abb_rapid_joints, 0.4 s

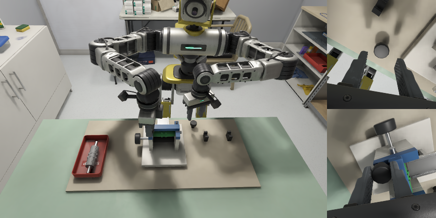R joints 104 32 -94 77 -79 96 138, 520 -171 982, 0 -1 -100, -100 4 0, 28. L joints 101 17 -94 101 -80 87 108, 388 8 923, 0 0 -100, 41 -91 0, 44. Torso joints 337. Camera 932 -114 1498, -71 -2 -71, -4 100 2
T_ROB_R: MoveAbsJ [104.4,31.6,-94.0,77.4,-79.2,96.3,138.2], vmax, fine, tool0;
T_ROB_R: g_MoveTo 28.1;
T_ROB_L: MoveAbsJ [100.8,17.2,-94.3,101.4,-80.2,87.2,107.8], vmax, fine, tool0;
T_ROB_L: g_MoveTo 44.3;
Set_torso [337.4];

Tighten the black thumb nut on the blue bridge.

T_ROB_R: MoveAbsJ [106.6,31.1,-97.0,77.0,-76.9,95.0,166.8], vmax, fine, tool0;
T_ROB_R: g_MoveTo 0.1;
T_ROB_L: MoveAbsJ [100.9,17.2,-94.2,101.4,-80.0,87.3,107.7], vmax, fine, tool0;
Set_torso [335.9];
